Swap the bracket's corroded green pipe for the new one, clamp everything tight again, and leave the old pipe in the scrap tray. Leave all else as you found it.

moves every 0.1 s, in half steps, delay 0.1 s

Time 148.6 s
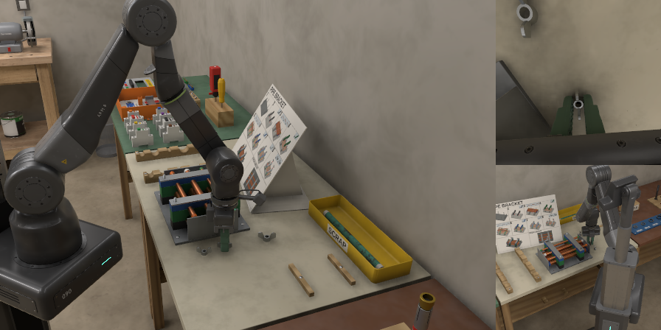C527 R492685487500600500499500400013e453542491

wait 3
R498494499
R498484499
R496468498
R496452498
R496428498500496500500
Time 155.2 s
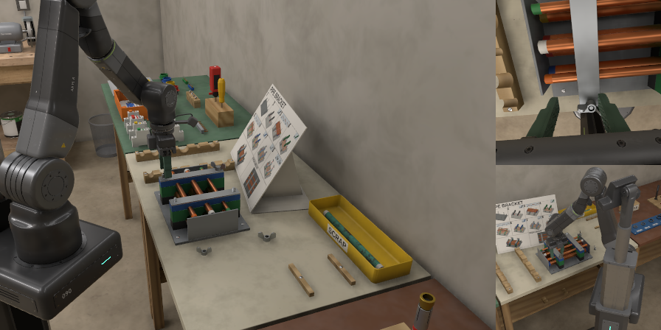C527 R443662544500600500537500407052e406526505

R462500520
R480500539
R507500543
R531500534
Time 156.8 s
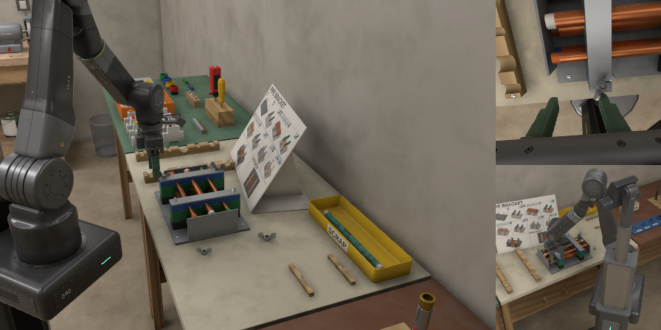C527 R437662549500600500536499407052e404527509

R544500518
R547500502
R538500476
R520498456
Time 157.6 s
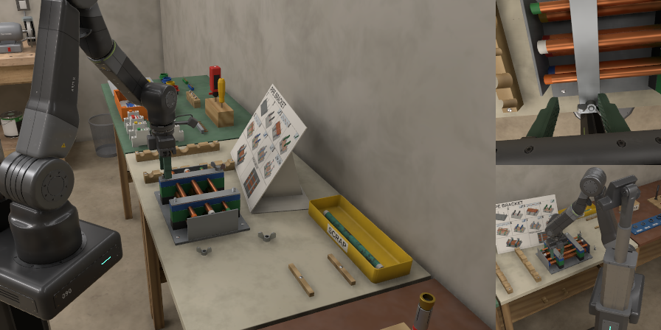C527 R443662544500600500537500407052e406526506

R459500521
R480500539
R507500541
R531500534
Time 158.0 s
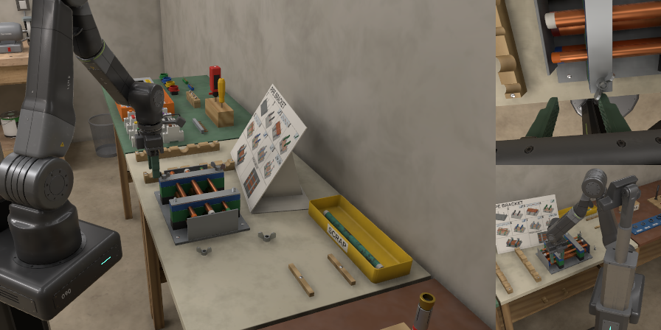C527 R437662549500600500536499407052e404528509

R544500518
R547500502
R538498476
R518498456
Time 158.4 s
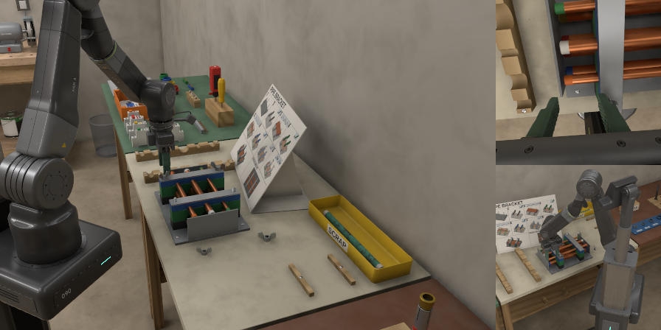C527 R445662553500600500536500407052e408529512

R492498455
R477500459500496500500
R485500466500482500500
R499500473500470500500
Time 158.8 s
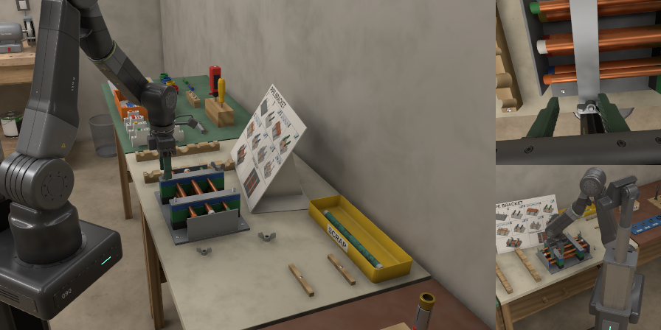C527 R444662544500600500539500408052e408527506

R505500485500464500500
R501500494498466499500
R499500497498482499500
hold
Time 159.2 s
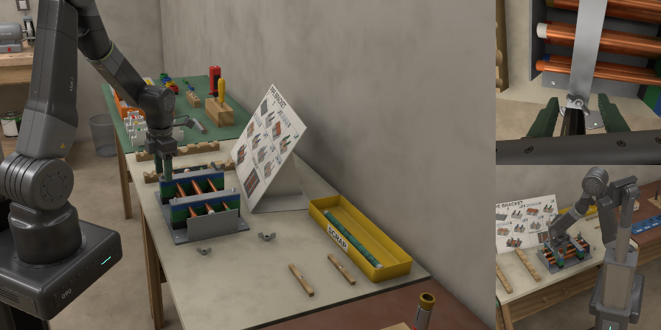C527 R445662541500600500560500420052e408527505

hold
R501498498500500500460
R500498500500500500460
R498500499502500501460
R499500497
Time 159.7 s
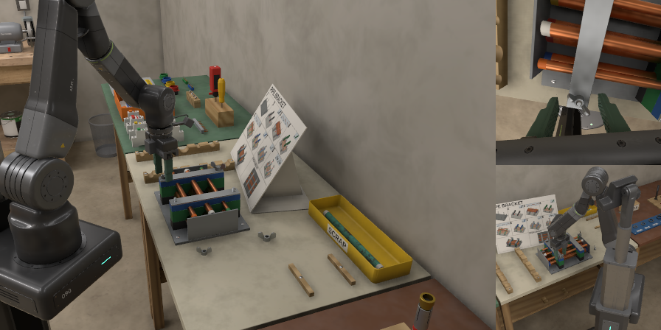C527 R445663541500600500561500421052e408527505

R502498496500500500500
R501498498500500500465
hold
hold
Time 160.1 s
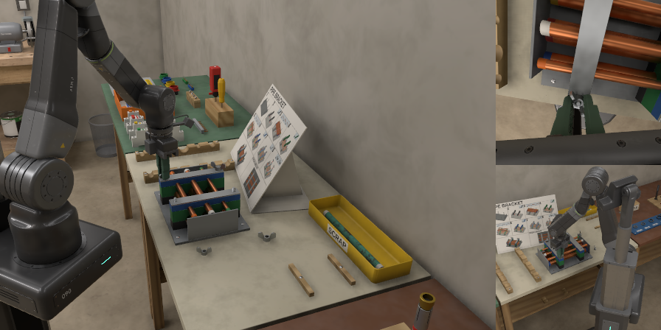C527 R445662541500600500561500421013e408527505

hold
hold
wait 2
R498500499500526500500
R498500499500554500500
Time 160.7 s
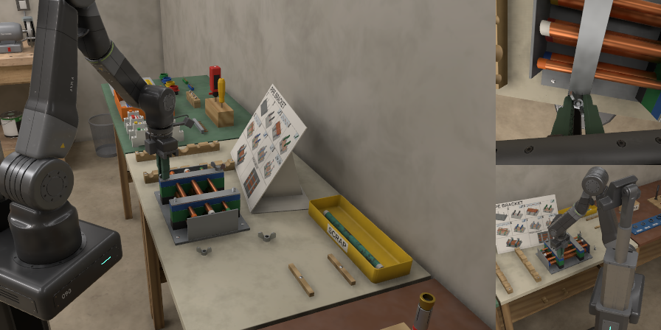C527 R445662541500600500561500421012e408527505

R498500499500562500500
R498500499500564500500
R498500499500564500500
R498500499500564500500
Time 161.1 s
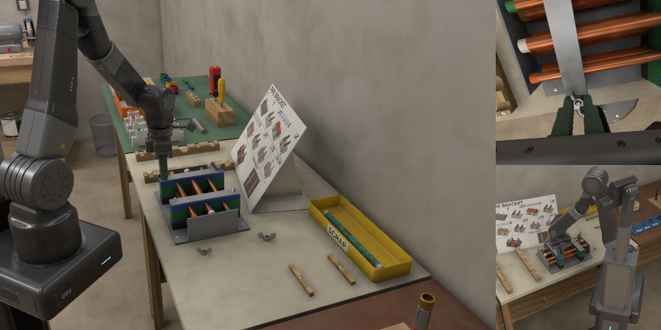C527 R445662541500600500516500401012e408527505

R498500499500564500500
R499500497500564500500
R499500497500564500500
R499500497500564500500
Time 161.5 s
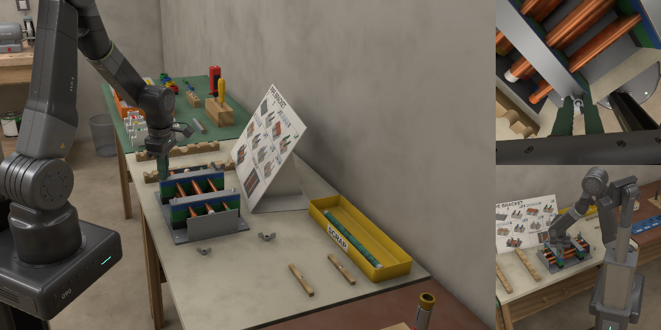C527 R445663541500600500474500403012e408527505

R499500497500564500500
R499500497500564500500
R499500497500566500500
R499500497499564502500
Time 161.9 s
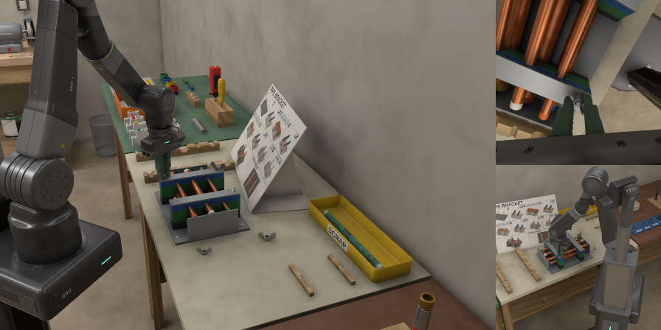C527 R445663541500600500429501430013e408527505

R499500497500498500500
hold
hold
hold
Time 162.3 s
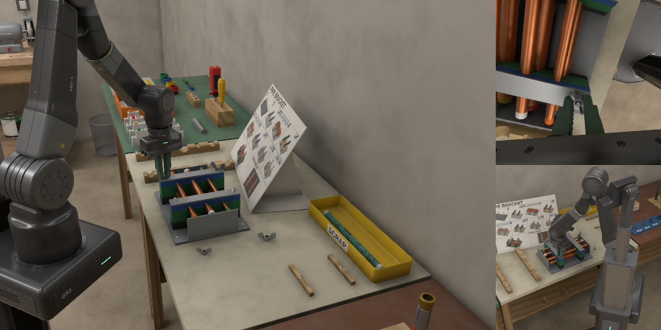C527 R445662541501600500425501434012e408527505

hold
R499500497500498500524
hold
hold
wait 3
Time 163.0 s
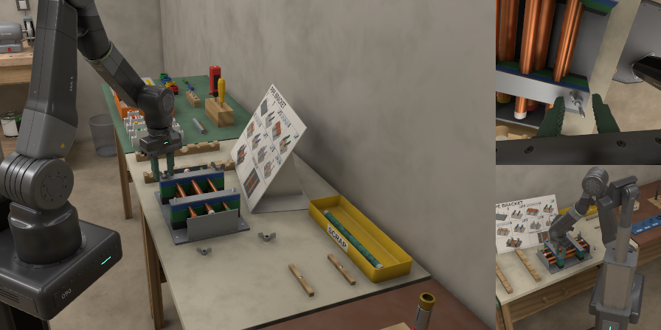C527 R445663541501600500425501434036e408527505

R501498498
R501488498
R501476498
R503468493
R508464482500500500506
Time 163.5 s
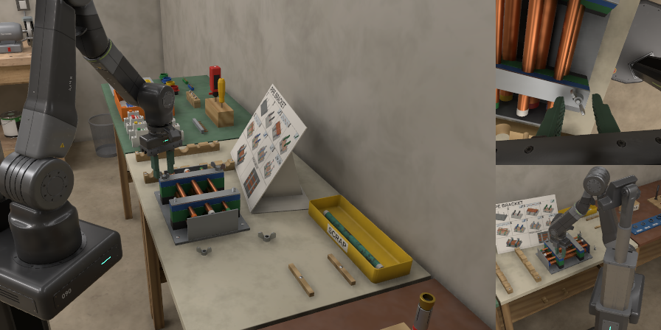C527 R445660541501600500425501434036e407526503

R523472460500492500500
R537486435500482500500
R547494418500472500500
R553498410500464500500
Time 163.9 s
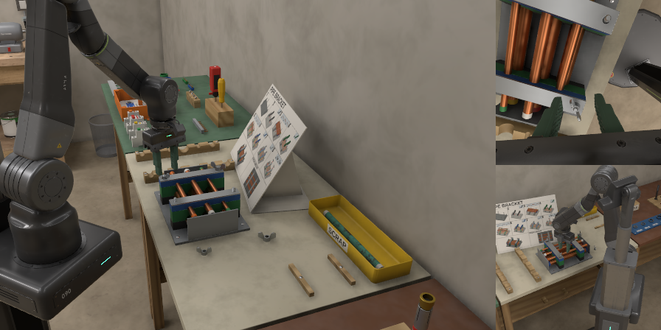C527 R451654531501600501432501427042e407523493

R552500407500458500500
R552500407498456499500
R555498406498458499500
R555500406498458499500
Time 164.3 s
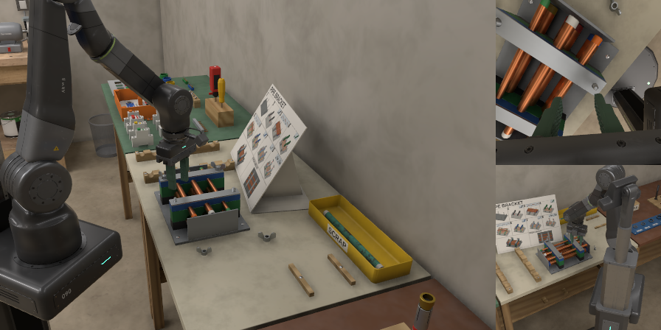C527 R461654513500600501455501411042e410522488

R555504406498456499500
R551510409498456499500
R546524420498462499500
R537542435498472499500
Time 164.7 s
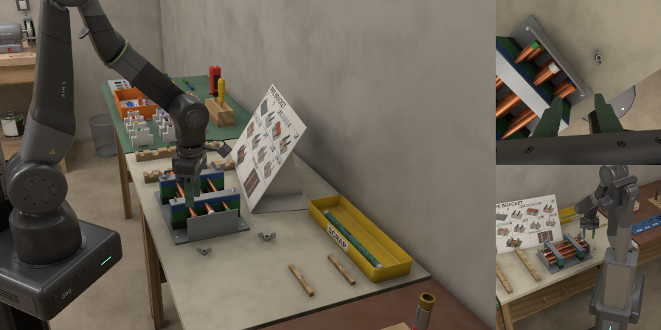C527 R473655493500600501486501401042e417523482

R526560455498482499500
R516570474
R508562488
R501542494
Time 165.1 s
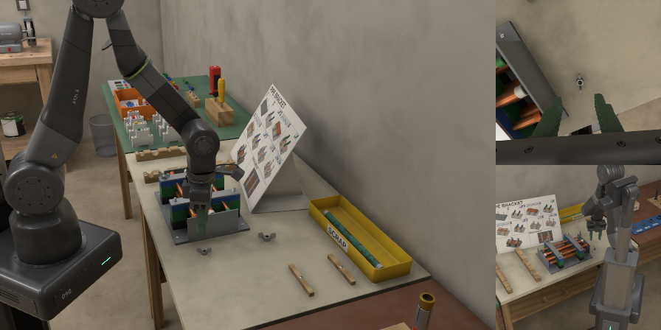C527 R479669482499600500500500400042e436530484

R497522497
hold
hold
R497506501498500499492
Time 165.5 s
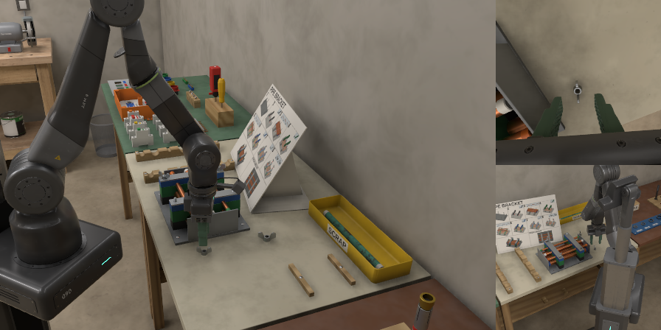C527 R479674481500600500500500400042e439532485

R497518501
R498530499
R498538499
R498536499
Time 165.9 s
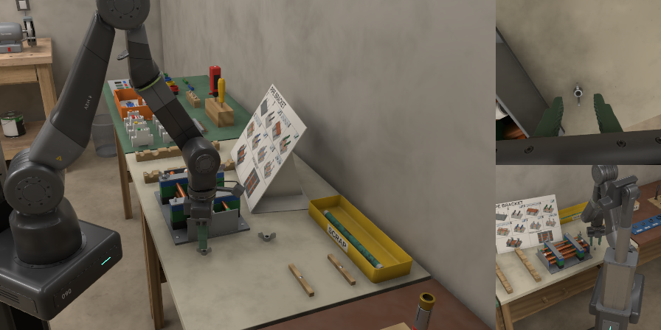C527 R479679482500600499500499400034e445536487

R498528499
R498516499
R498508499
R498504499
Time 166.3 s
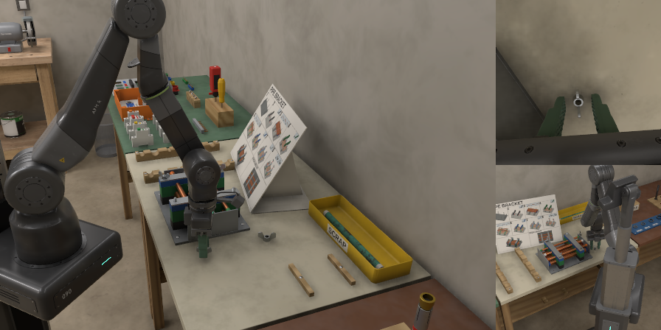C527 R479684482500600499500499400034e449539489

hold
hold
R498498499500500500466
hold
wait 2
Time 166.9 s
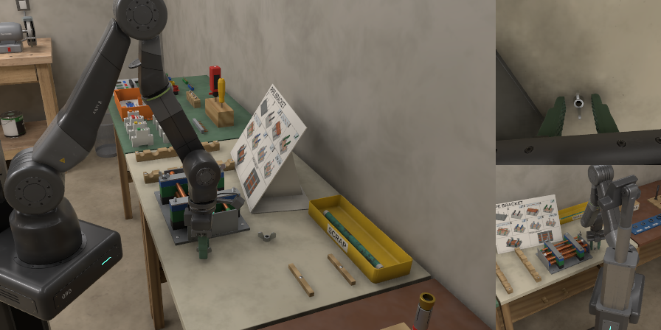C527 R479685482500600499500499400034e449539489

hold
hold
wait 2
R499494497
R499486497
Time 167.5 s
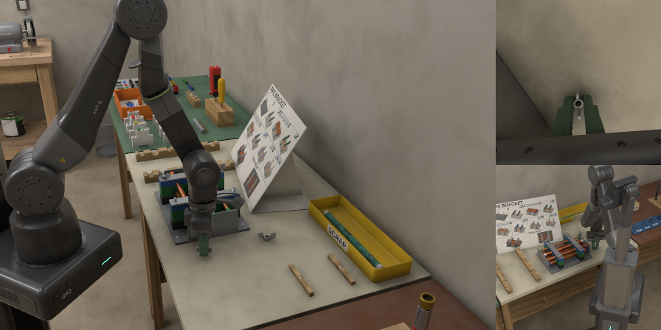C527 R479685482500600499500499400013e449539489

R496470498
R496452498
R498428499501494498500
R497412503502484501500
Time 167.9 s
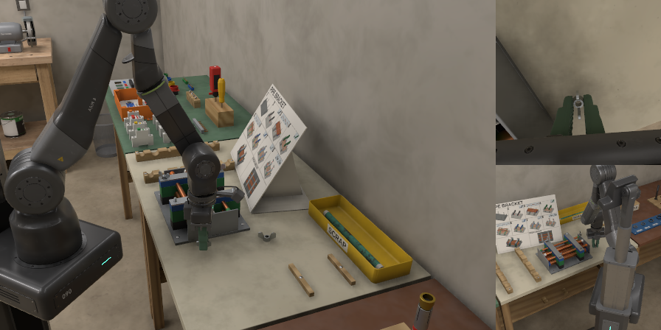C527 R479676482500600499501499400013e439532485

R488408512502476501500
R477416525500472500500
R463436542500470500500
R452458557500470500500
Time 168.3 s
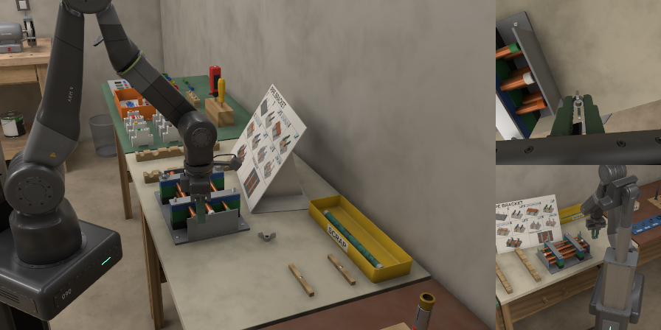C527 R476657486500600500520500402013e419523481

R444478569500474500500
R439494575502480501500
R441506570
R452514560
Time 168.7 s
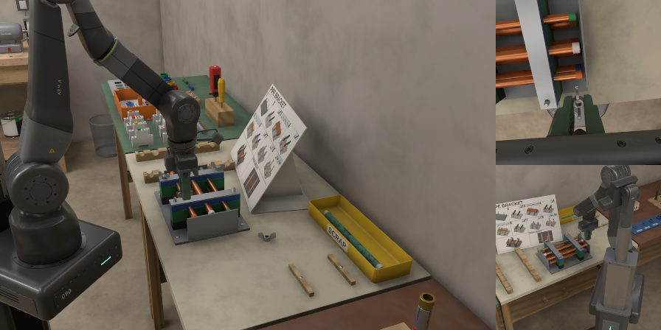C527 R463653501501600500537499407013e409521484

R470524537
R486532516
R497526503500500500500
R500516500
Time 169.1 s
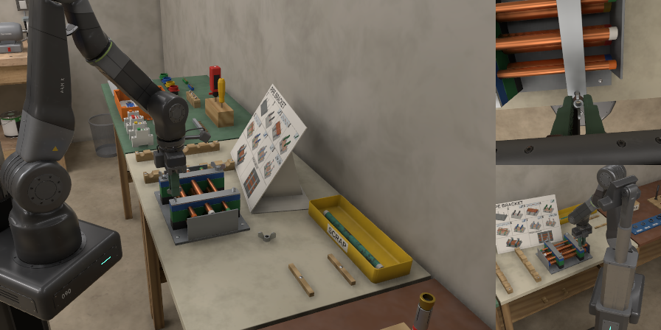C527 R458658509500600500537500407013e411522488

R499508497
R499506497
R499506497
hold
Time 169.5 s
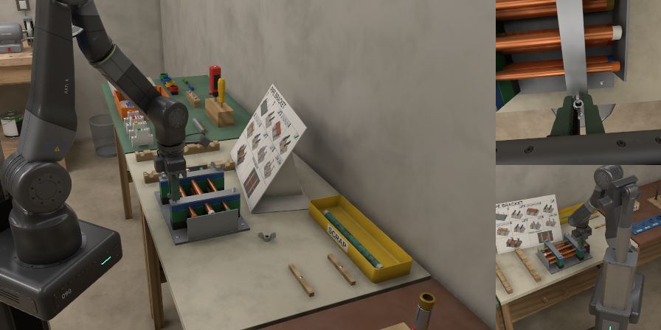C527 R458661509501600500537500407013e413523490

hold
R498500499
hold
hold
R498500499500500500539
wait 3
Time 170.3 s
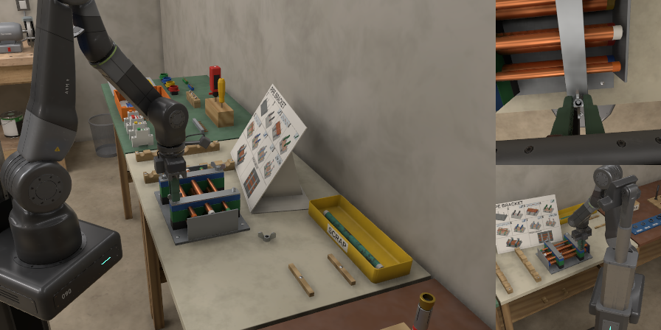C527 R458661509501600500537499407013e413523490

hold
R501500498
hold
hold
